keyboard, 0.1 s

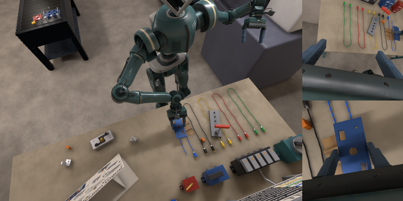R 101 965 362, 12 86 -50, -97 1 -22, 63. L 550 704 786, -6 68 -73, -97 -23 -13, 110. Base. Camera 1025, -6 87 50, 100 7 0

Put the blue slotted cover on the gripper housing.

R> a21 r12 s5 e4 x10
